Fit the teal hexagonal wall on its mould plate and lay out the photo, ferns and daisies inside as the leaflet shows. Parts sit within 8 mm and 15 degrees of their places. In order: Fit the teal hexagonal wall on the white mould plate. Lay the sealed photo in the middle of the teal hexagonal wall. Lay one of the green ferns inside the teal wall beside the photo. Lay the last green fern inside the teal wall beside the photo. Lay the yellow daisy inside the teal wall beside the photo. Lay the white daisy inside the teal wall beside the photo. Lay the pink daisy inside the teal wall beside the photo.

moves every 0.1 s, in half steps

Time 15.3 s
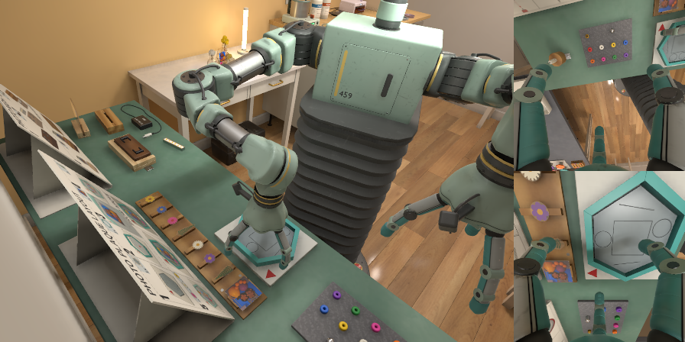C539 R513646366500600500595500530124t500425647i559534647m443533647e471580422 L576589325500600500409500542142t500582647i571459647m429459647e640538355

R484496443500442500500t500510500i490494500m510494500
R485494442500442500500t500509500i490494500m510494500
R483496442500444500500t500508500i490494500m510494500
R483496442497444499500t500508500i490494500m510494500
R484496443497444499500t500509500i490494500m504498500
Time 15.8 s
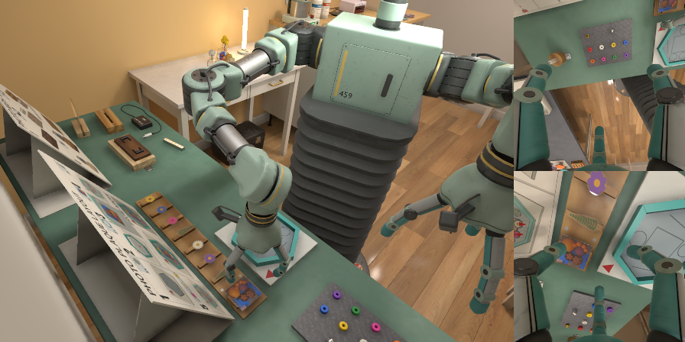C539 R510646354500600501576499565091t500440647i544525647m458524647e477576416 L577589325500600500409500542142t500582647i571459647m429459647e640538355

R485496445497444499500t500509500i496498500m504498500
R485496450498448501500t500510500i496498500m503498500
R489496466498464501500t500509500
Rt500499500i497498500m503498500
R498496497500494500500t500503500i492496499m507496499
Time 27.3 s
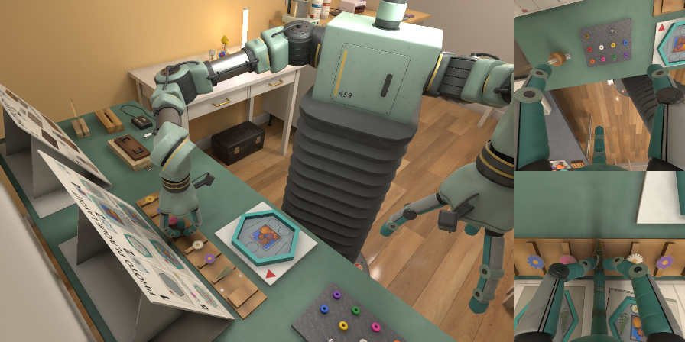C539 R464654382500600500527500404012t500486647i512507646m488507646e453590452 L576589325500600500409500542142t500582647i571459647m429459647e640538355

R512462504498484501500
R527450508498454501500
R545454513500422500500
R557466517500398500500
R564484520501384502500
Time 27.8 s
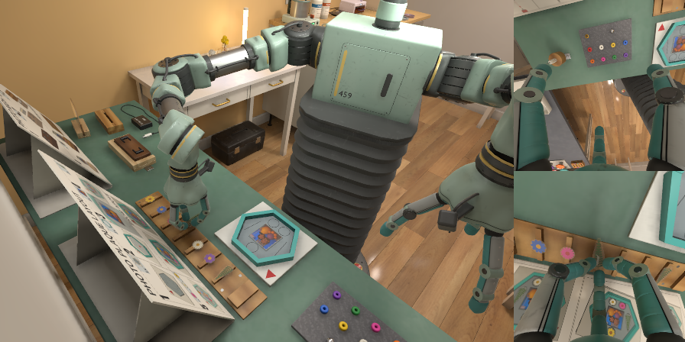C539 R470647384500600500558500418012t500486647i512507646m488507646e451585452 L576589325500600500409500542142t500582647i571459647m429459647e640538355

R568492519500378500500
R568496519500376500500
R569496521502376499500
R568498519500376500500
R569498521502376499500
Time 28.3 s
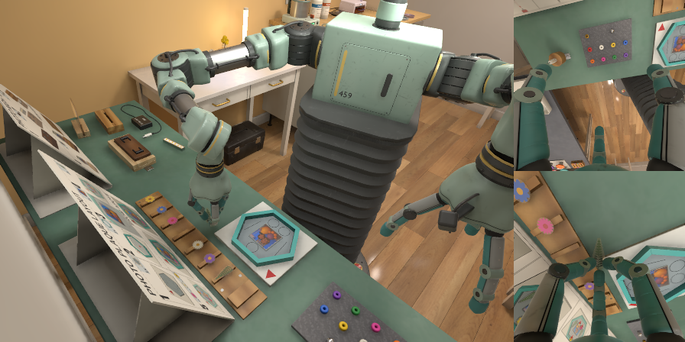C539 R484646387500600500600500492012t500486647i512507646m488507646e452581450 L576589325500600500409500542142t500582647i571459647m429459647e640538355

R568498519500376500500
R569496521500376500500
R568496519500376500500
R568498519500376500500
R568498519500376500500
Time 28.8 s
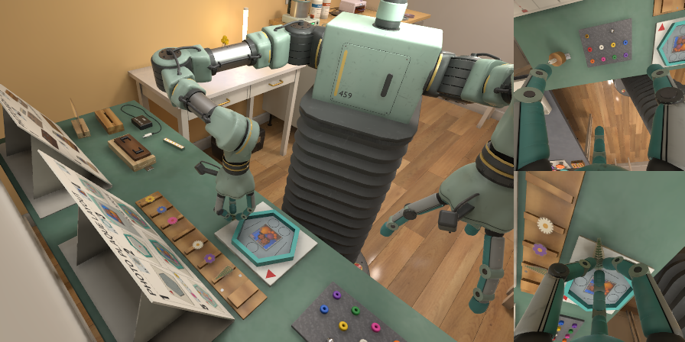C539 R497646391500600500570500571012t500486647i512507646m488507646e453577445 L576589325500600500409500542142t500582647i571459647m429459647e640538355

R569498521500376500500
R567502520500382500500
R561512519500390500500
R546522515502412499500
R531530510502444499500
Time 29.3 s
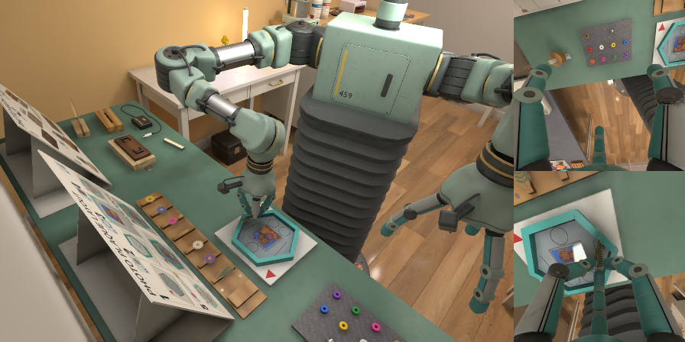C539 R510648394500600500496500600012t500486647i512507646m488507646e457574438 L576589325500600500409500542142t500582647i571459647m429459647e640538355

R513532506500474500500
R505532504
R501522502
R501512502499500498500
hold
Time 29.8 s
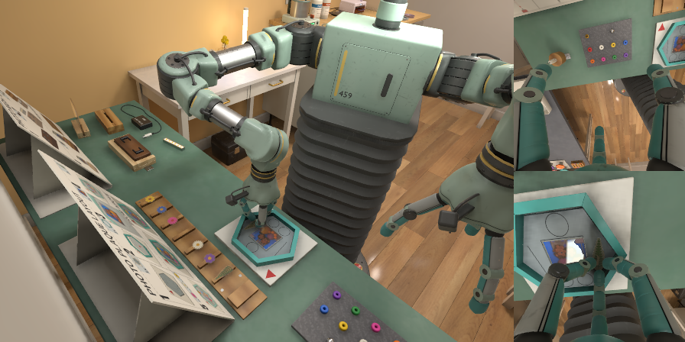C539 R512654394500600500485500599012t500486647i512507646m488507646e458577436 L576589325500600500409500542142t500582647i571459647m429459647e640538355

hold
R501498504500500500500
hold
Rt500504498
Rt500502498i498499499m502499499
Rt500500499i501501500m499501500
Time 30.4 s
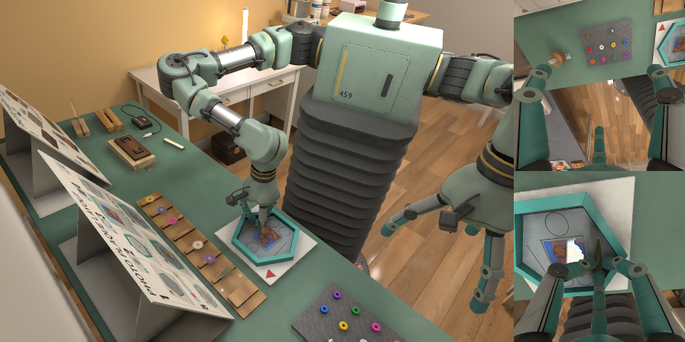C539 R512654395500600500484500599012t500485647i512507646m488506646e458577437 L576589325500600500409500542142t500582647i571459647m429459647e640538355

Rt500498500i502502501m497502501
Rt500498500i503502501
Rt500498500i503503501
R500494500i504503501m499501500
R497472495i504504501
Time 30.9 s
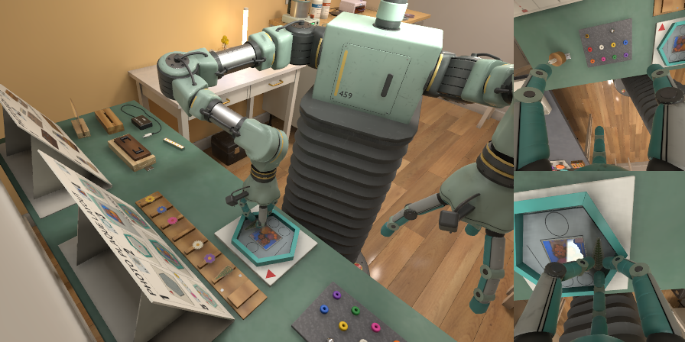C539 R512654395500600500484500599016t500483647i513507646m486508647e458577437 L576589325500600500409500542142t500582647i571459647m429459647e640538355

R491450482500498500500t500498500i505505501m498501500
R473450441500494500500i503503500
R455466397500490500500t500499500i501500500
R440488360500488500500i499499500
R434496344498486501500
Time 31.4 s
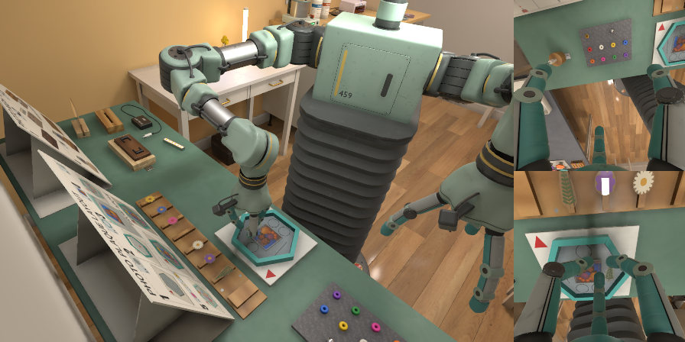C539 R504647378501600501479499598022t500481647i517510647m484509647e461571432 L576589325500600500409500542142t500582647i571459647m429459647e640538355

R438500356498488501500i499499500
R448498383498490501500
R467498426498494501500
hold
hold
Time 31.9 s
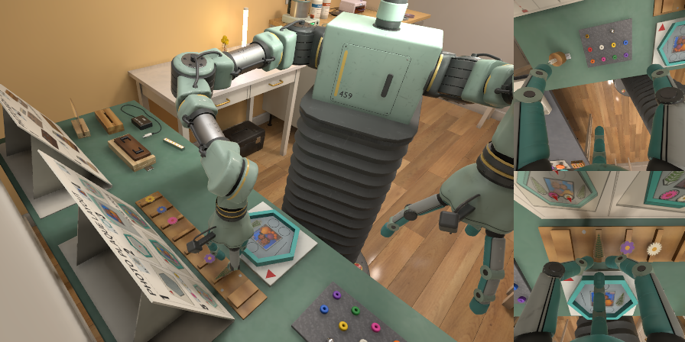C539 R496647358500600501474500597021t500481647i516509647m484509647e470571422 L576589325500600500409500542142t500582647i571459647m429459647e640538355

hold
hold
R499498503
hold
hold
R499498503
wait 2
R498510501
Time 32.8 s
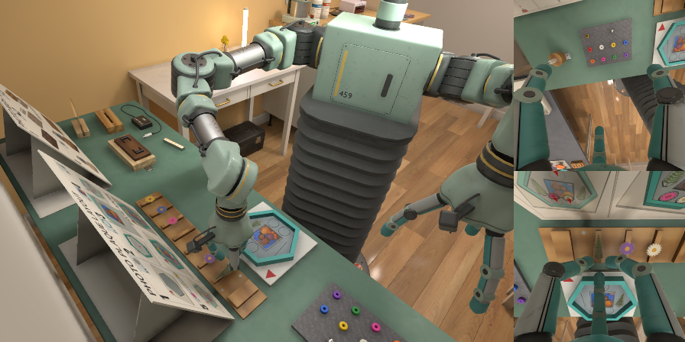C539 R496647358500600500474500597021t500481647i516509647m484509647e470571422 L576589325500600500409500542142t500582647i571459647m429459647e640538355

R498522501
R498530501
R498530501
R498524501
R499518503
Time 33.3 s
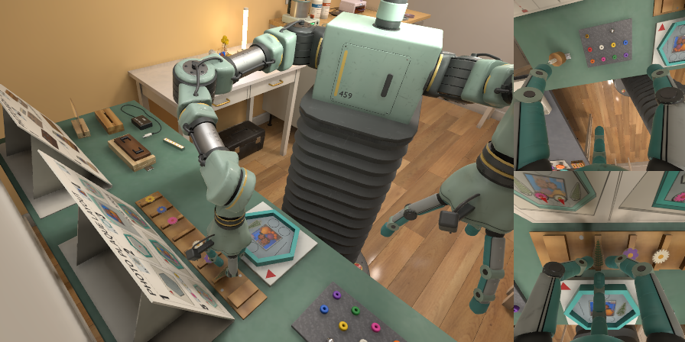C539 R495653358500600500474500597021t500481647i516509647m484509647e470575422 L576589325500600500409500542142t500582647i571459647m429459647e640538355

hold
R501502502
hold
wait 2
Rt500504500i496498500m504498500
Rt500505500i495497500m505497500
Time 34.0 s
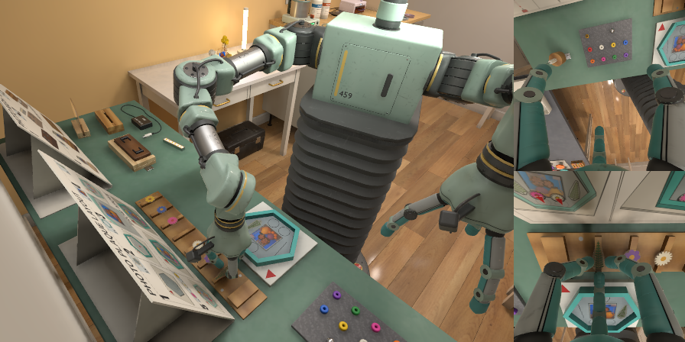C539 R495654358500600500474500597018t500483647i515508647m485508647e471575422 L576589325500600500409500542142t500582647i571459647m429459647e640538355

Rt500505500
R499498503t500503499i495497498m505497498
Rt500504498i495497497m505497497
hold
R499496503m504498498
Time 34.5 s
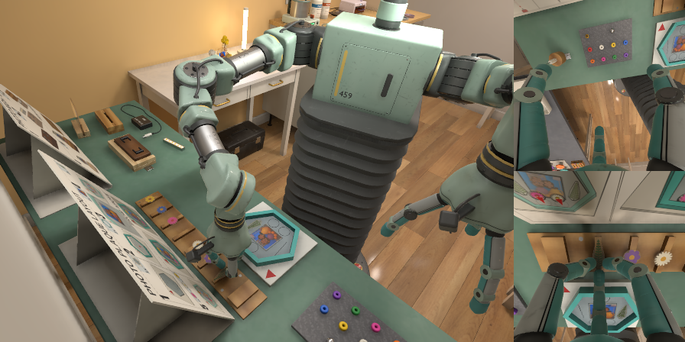C539 R495654358500600500474500597011t500486646i512507647m489506646e471575422 L576589325500600500409500542142t500582647i571459647m429459647e640538355

R501484504
R504468507
R523454516500498500500
R546448529500494500500
R581460552500492500500
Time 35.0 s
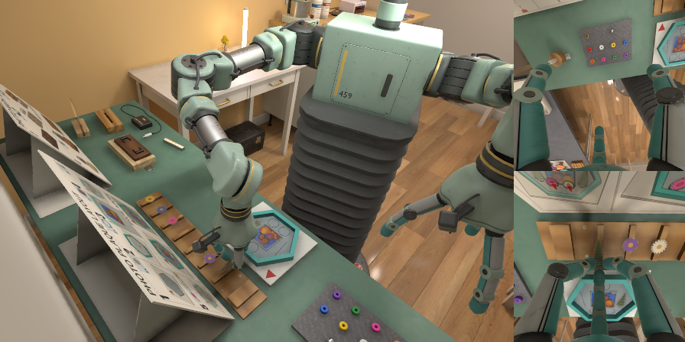C539 R498649360500600500473500596011t500486646i512507647m489506646e470572422 L576589325500600500409500542142t500582647i571459647m429459647e640538355

R608476568500488500500
R627492581500488500500
R628498580500486500500
R613506571502490499500
R587514555502492499500
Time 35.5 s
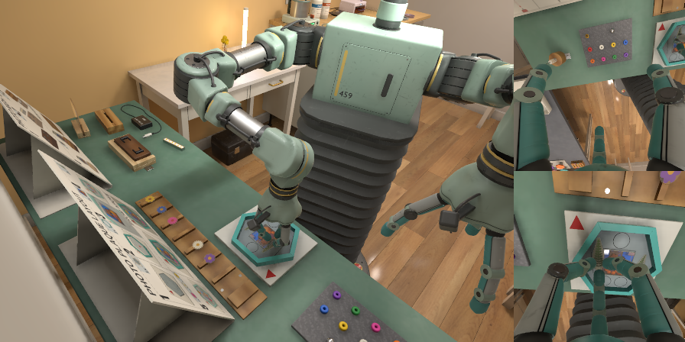C539 R523647375500600500465500594011t500486646i512507647m489506646e471571421 L577589325500600500409500542142t500582647i571459647m429459647e640538355

R555526535
R528534520
R509536511
R502530506
R499518503
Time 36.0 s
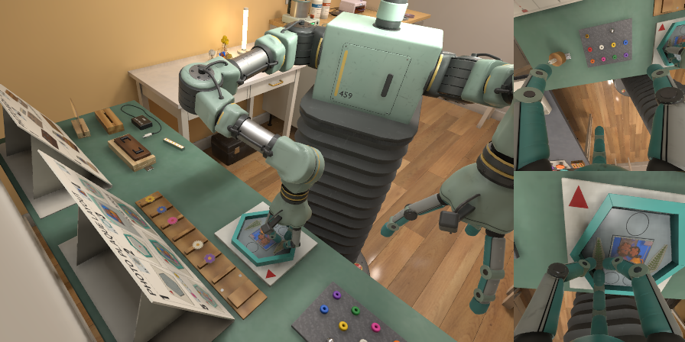C539 R529653378500600500463500593011t500486646i512507647m489506646e474575419 L576589325500600500409500542142t500582647i571459647m429459647e640538355

hold
hold
R499498503
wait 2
Rt500503499i496497498m503498498
Rt500501499i499499499m501500499
Rt500498500i502501500m498502500
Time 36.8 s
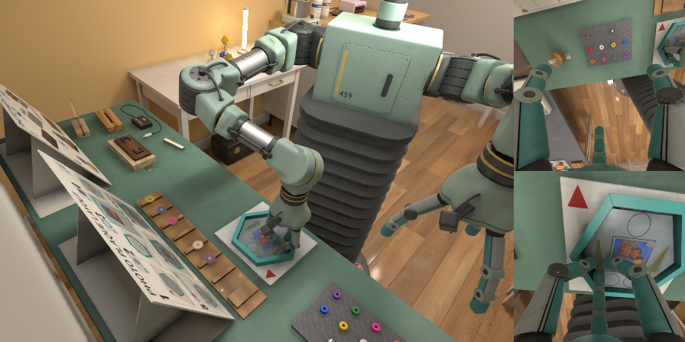C539 R528654378500600500463500593011t500486646i512507647m488506646e474576419 L577589325500600500409500542142t500582647i571459647m429459647e640538355

Rt500497500i503501500m497502500
Rm497502501
hold
R498484504
R493460504
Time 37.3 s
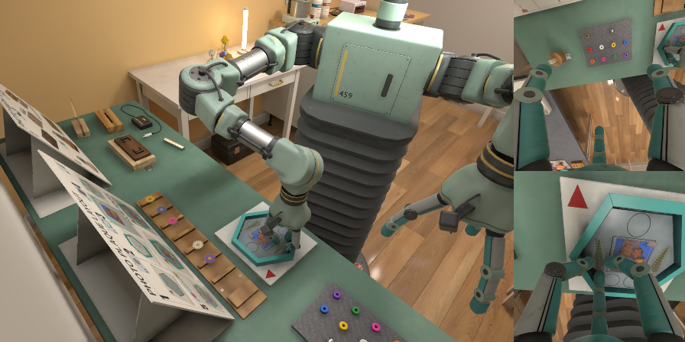C539 R528654378500600500463500593018t500483646i515508646m486508647e474576419 L577589325500600500409500542142t500582647i571459647m429459647e640538355

R466448513t500498500i502501500m498501500
R422454528500502500500
R377474543500504500500
R350488552500506500500
R336496557500506500500
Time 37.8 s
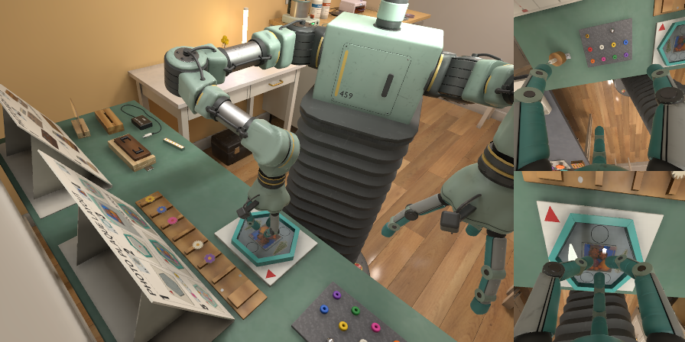C539 R512647383500600500465500594021t500481646i516509646m484509647e462570430 L577589325500600500409500542142t500582647i571459647m429459647e640538355

R334498558500506500500
R334500558500506500500
R334498558500506500500
R334498558501506502500
R334498558501506502500
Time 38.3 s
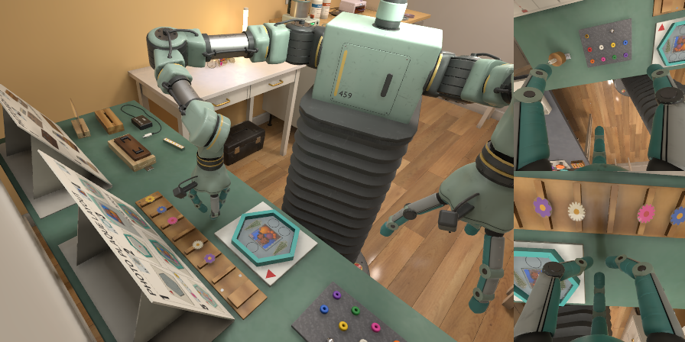C539 R478647395501600500469500595022t500481646i516509647m484509647e448568456 L576589325500600500409500542142t500582647i571459647m429459647e640538355

R336498557501506502500
R336498557500506500500
R351498551500506500500
R379498542
R420496527
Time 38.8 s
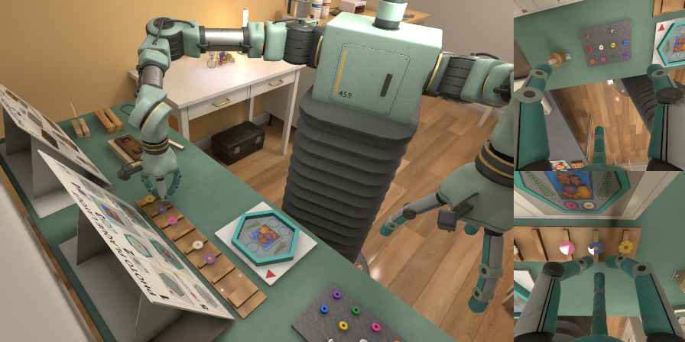C539 R446647406501600500473500596022t500481646i516509647m484509647e444567474 L576589325500600500409500542142t500582647i571459647m429459647e640538355

R460496515
hold
R499496503
hold
hold
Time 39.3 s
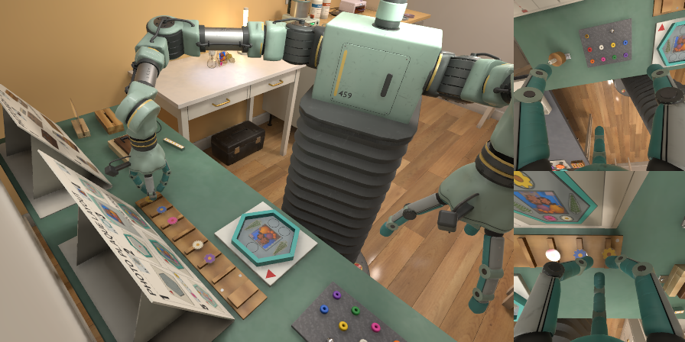C539 R441647408501600500473500596022t500481646i516509647m484509647e443567476 L576589325500600500409500542142t500582647i571459647m429459647e640539355

hold
hold
hold
R504496499
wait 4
R488504511
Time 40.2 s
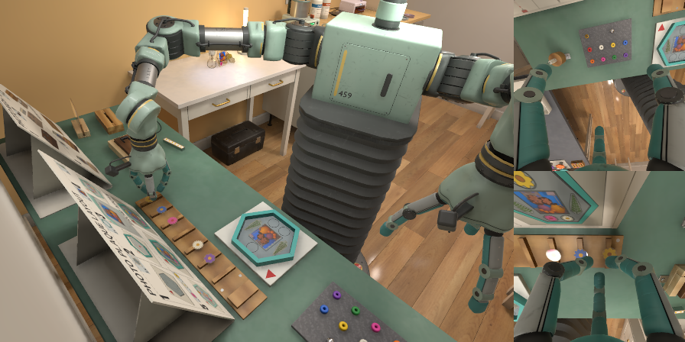C539 R441647408501600500473500596022t500481646i516509647m484509647e443567476 L576589325500600500409500542142t500582647i571459647m429459647e640538355

R475512519
R473526521
R481534515
R494532509
R499524503
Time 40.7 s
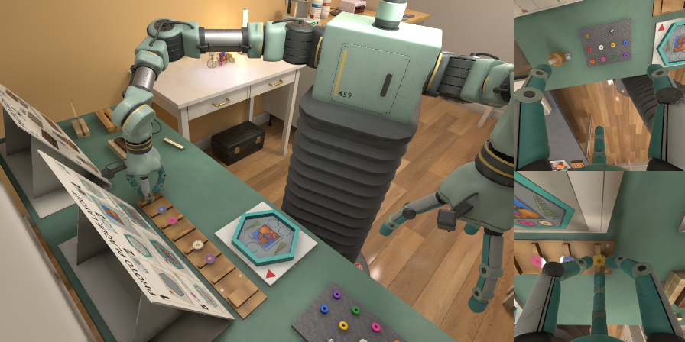C539 R437652410501600500473500596022t500481646i516509647m484509647e443570477 L576589325500600500409500542142t500582647i571459647m429459647e640538355

R503512501
hold
hold
hold
Rt500504500i497498500m504498500
Rt500505500i496498500
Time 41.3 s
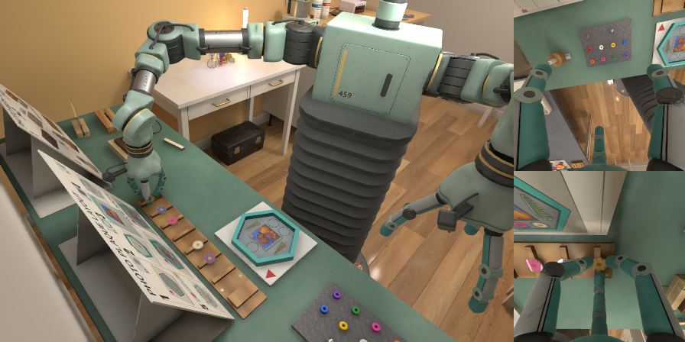C539 R437654410501600500473500596020t500482646i516509647m484509647e443571477 L576589325500600500409500542142t500582647i571459647m429459647e640538355

Rt500505500i496498500m504497500
Rt500502499i497498498m503498498
Rt500503499i495497498m505497498
hold
R504496502
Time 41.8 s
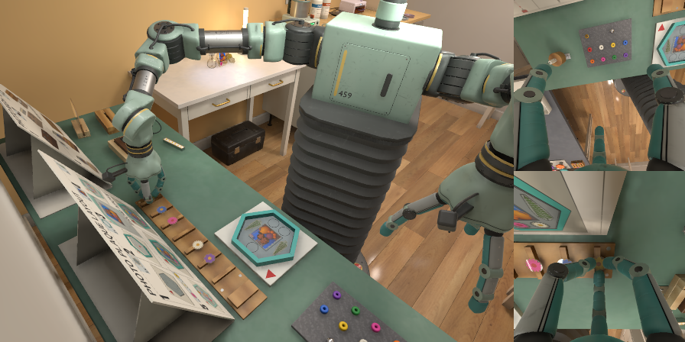C539 R437654410501600500473500596013t500486646i513507646m487507647e443571477 L576589325500600500409500542142t500582647i571459647m429459647e640538355

R504486502
R507472500
R519456492e499476491
R539446483
R571456469
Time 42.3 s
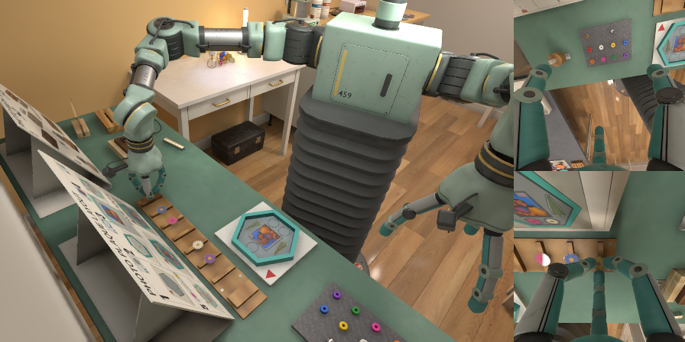C539 R439649409500600500473500596013t500486647i513507647m487507647e443568477 L576589325500600500409500542142t500582647i571459647m429459647e640538355

R600472455
R621488443
R632496438
R636498438
R636498438
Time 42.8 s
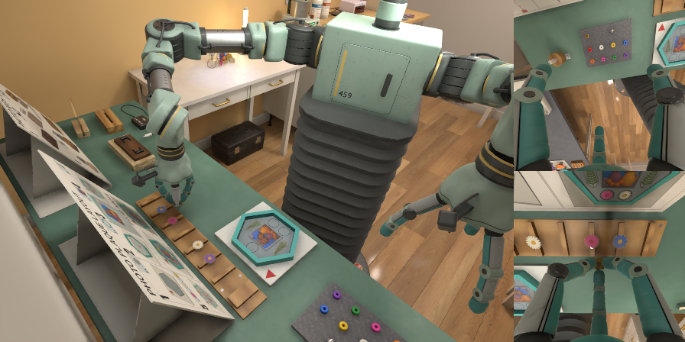C539 R461646398500600500473500596013t500486647i513507647m487507647e446567464 L576589325500600500409500542142t500582647i571459647m429459647e640538355

R637496439
R636496438
R638498437
R636498438
R633498440
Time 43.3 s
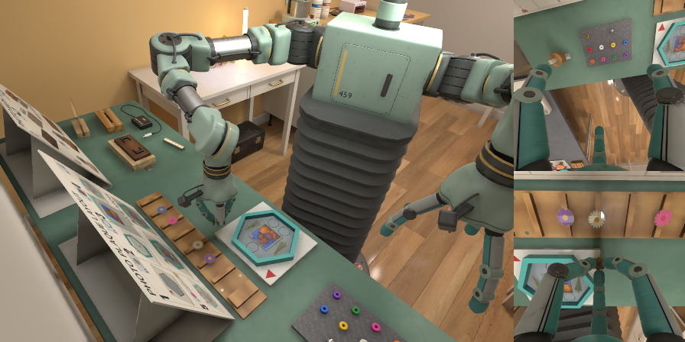C539 R486646386500600500473500596013t500486647i513507647m487507647e454568443 L576589325500600500409500542142t500582647i571459647m429459647e640538355

R624498444
R600508455
R574518467
R544528483
R522532493
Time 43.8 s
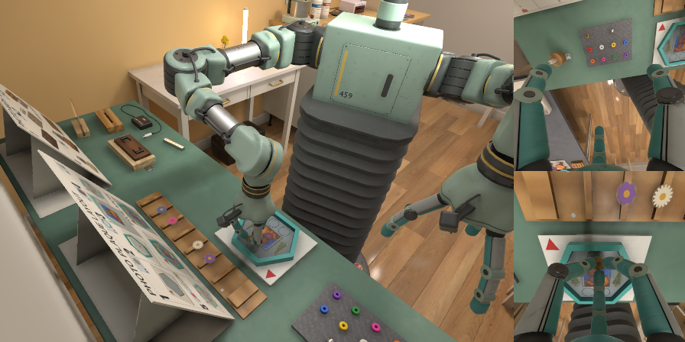C539 R508648375500600501473499596013t500486647i513507647m487507647e465572428 L577589325500600500409500542142t500582647i571459647m429459647e640538355

R507530500
R501526502
R499516503
hold
hold
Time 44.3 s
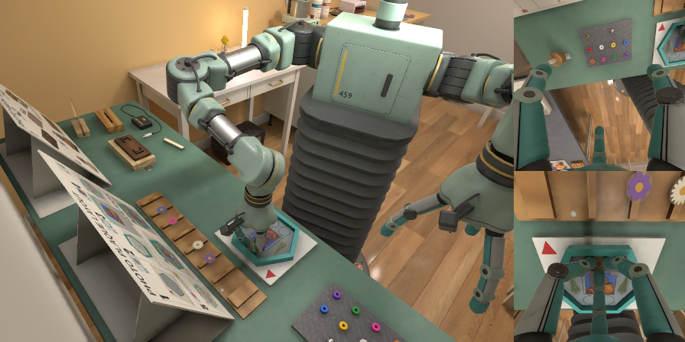C539 R509654375500600500473500596013t500486647i513507647m487507647e466575427 L576589325500600500409500542142t500582647i571459647m429459647e640538355

hold
hold
hold
hold
R498498504
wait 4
Ri496498498m504498498
Rt500500499i499500499m502500499
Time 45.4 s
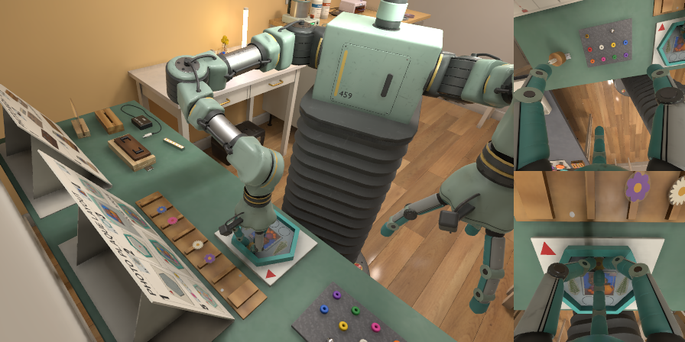C539 R509654375500600500473500596013t500486647i513507647m487507647e465575427 L576589325500600500409500542142t500582647i571459647m429459647e640538355

Rt500498500i501501500m499501500
Rt500497500i502501500m498502500
Ri502501500
hold
R498484501500498500500
